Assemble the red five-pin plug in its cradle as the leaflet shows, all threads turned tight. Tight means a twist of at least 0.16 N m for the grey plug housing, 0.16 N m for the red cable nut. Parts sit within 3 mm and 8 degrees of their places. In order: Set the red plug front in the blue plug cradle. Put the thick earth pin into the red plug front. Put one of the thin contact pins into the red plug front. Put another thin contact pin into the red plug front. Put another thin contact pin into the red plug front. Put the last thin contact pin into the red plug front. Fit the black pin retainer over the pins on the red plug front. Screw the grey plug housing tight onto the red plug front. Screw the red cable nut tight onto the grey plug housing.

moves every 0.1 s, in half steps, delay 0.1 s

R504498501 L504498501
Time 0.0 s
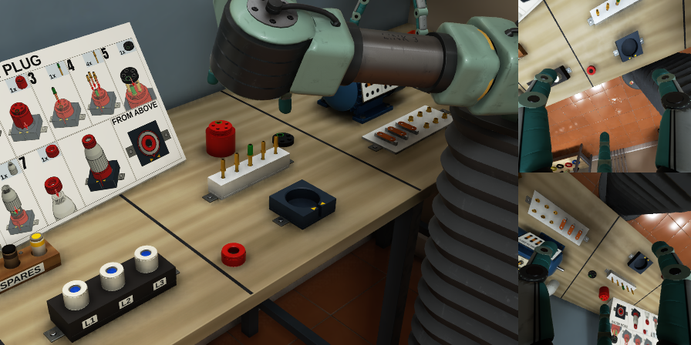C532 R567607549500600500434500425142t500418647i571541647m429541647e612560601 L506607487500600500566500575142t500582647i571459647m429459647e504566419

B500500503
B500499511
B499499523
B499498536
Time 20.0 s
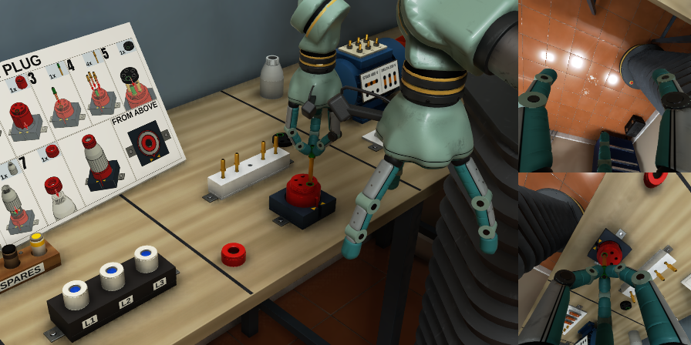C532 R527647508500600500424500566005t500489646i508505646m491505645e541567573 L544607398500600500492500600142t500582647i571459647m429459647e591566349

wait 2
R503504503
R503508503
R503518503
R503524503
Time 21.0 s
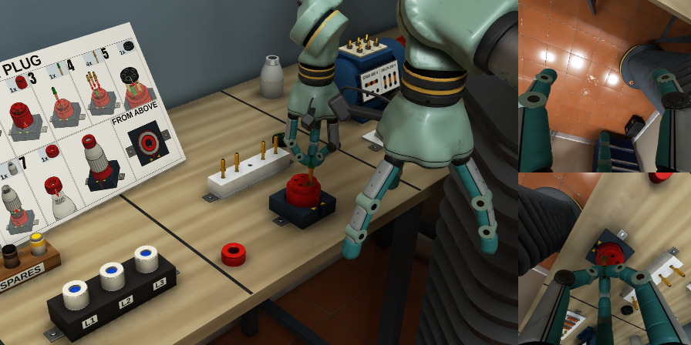C532 R527655508501600500424500566005t500489646i508505646m491505645e540572573 L544607398500600500492500600142t500582647i571459647m429459647e591566349

R502544501
hold
hold
hold
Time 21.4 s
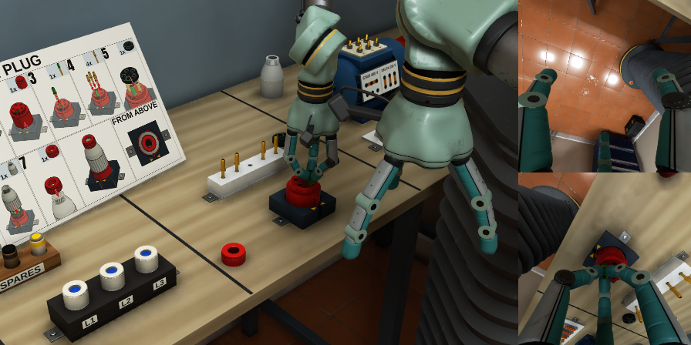C532 R527661508500600500425500566005t500489646i508505646m491505645e539576572 L544607398500600500492500600142t500582647i571459647m429459647e591566349

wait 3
Rt500507497i491495495m509495495
Rt500501500i499500500m501500500
Rt500499500i501501500m499501500
Rt500498500i502501500m498501500
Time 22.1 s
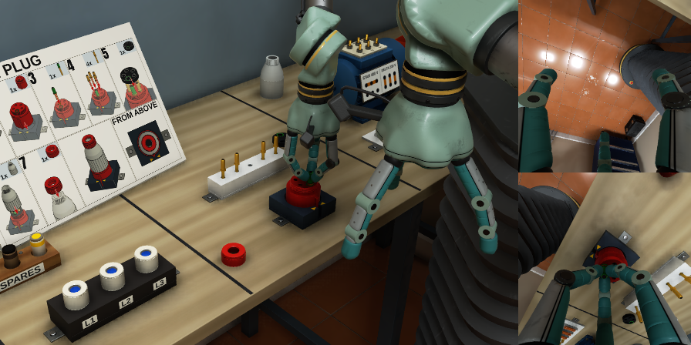C532 R527661508500600500424500566007t500488646i509505646m490506646e539576572 L544607398500600500492500600142t500582647i571459647m429459647e591566349

hold
Rt500499499
hold
hold
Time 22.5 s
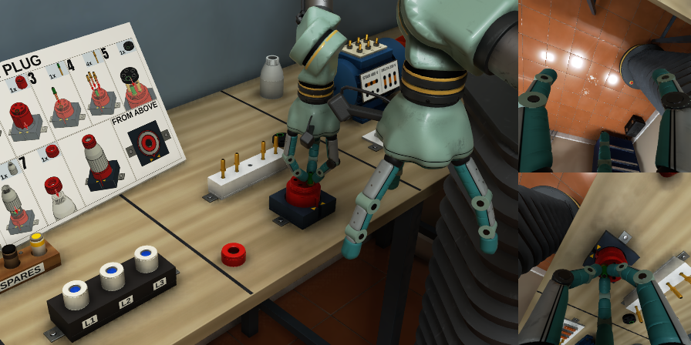C532 R527661508500600500424500566010t500487645i511506646m488507646e539576572 L544607398500600500492500600142t500582647i571459647m429459647e591566349

R499486504t500499500
R495462506t500498501i502502500m499501500
R476448519500502500500i503502500m498501500
R447450540500506500500t500498501
R416466562500510500500m498501501
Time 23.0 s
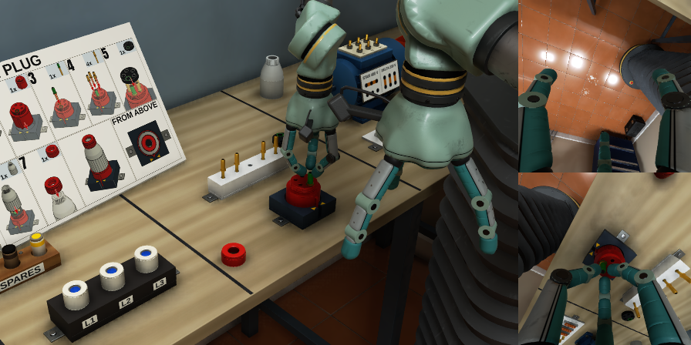C532 R525656509500600500425500566014t500485646i513507646m487507646e541572574 L544607398500600500492500600142t500582647i571459647m429459647e591566349

R391484577500512500500
R379500587500512500500
R376512590501512502500
R386524583501512502500
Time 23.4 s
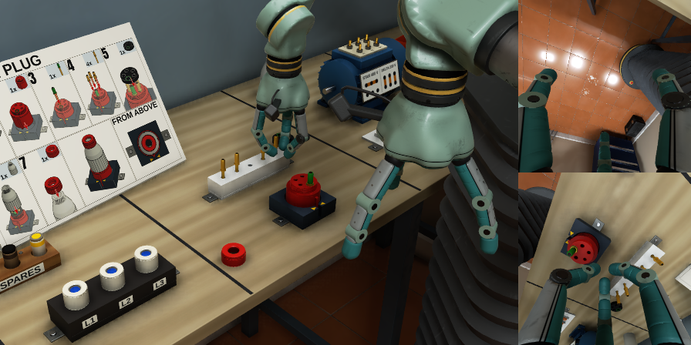C532 R509654520501600500429500570016t500484646i514508646m486508647e542572578 L544607398500600500492500600142t500582647i571459647m429459647e591566349

R405532569501510502500
R435530550
R463520529
hold
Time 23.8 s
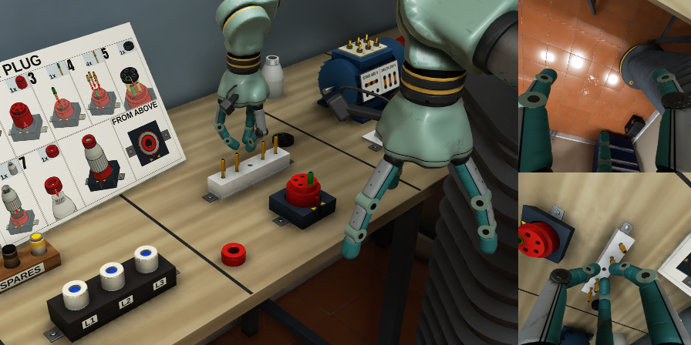C532 R495658530501600500432500574016t500484646i514508646m486508647e542576577 L544607398500600500492500600142t500582647i571459647m429459647e591566349

hold
hold
hold
hold
hold
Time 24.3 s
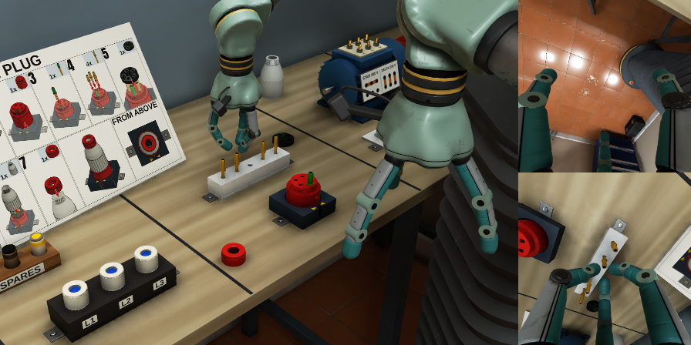C532 R493659531500600501433500574016t500484646i514508646m486508647e542576577 L544607398500600500492500600142t500582647i571459647m429459647e591566349

hold
hold
R504496499
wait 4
R502508501
R502520501
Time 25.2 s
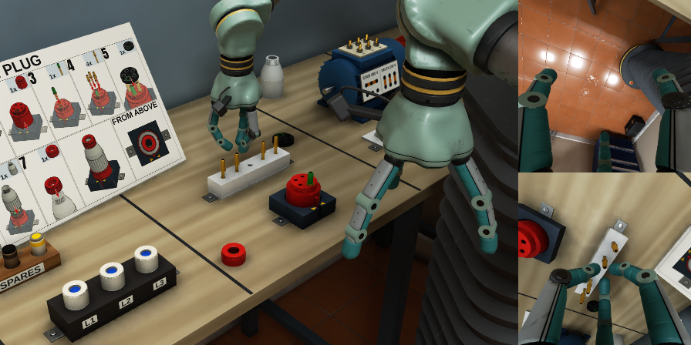C532 R493659531500600501432500574016t500484646i514508646m486508647e542576577 L544607398500600500492500600142t500582647i571459647m429459647e591566349

R502530501
R502534501
R502526501
hold
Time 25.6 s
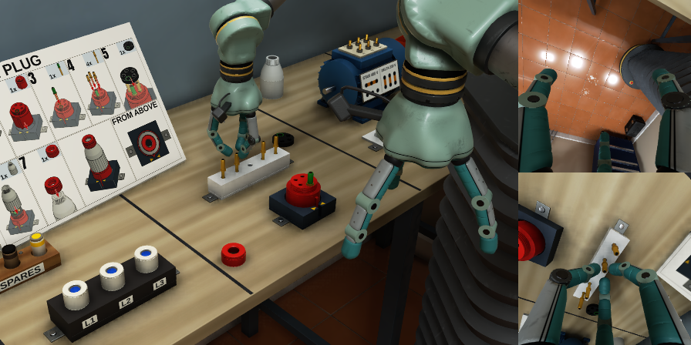C532 R493664531500600501433500574016t500484646i514508646m486508647e541579576 L544607398500600500492500600142t500582647i571459647m429459647e591566349

hold
Rt500504500i497498500m504498500
Rt500505500m505497500
Ri496498500
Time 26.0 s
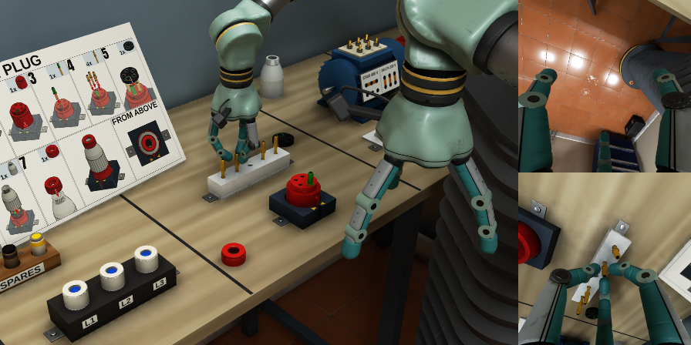C532 R493665531500600501433500574014t500486647i513507646m487508647e541580576 L544607398500600500492500600142t500582647i571459647m429459647e591566349

Rt500501500i498499500m502499499
Rt500507497i491495496m509495495
Rt500514492i483490489m518490488
R502494501t500518489i478487483m523487483
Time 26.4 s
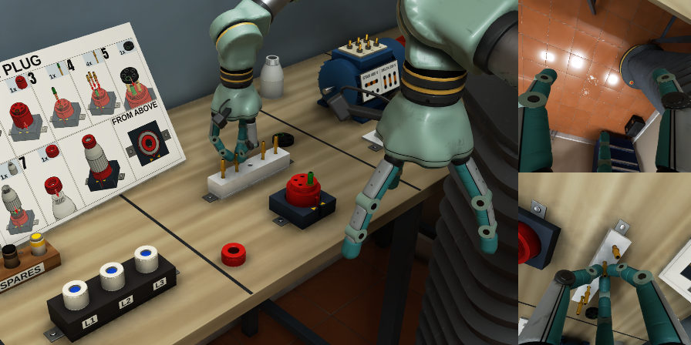C532 R493665531500600501432500574005t500490646i509505646m491505646e541580576 L544607398500600500492500600142t500582647i571459647m429459647e591566349

R502472501i479488485m521488485
R506448498t500516491i480489486m520488486
R519430493500498500500i480488485m520488485
R534424482498492501500i479488485m521488485
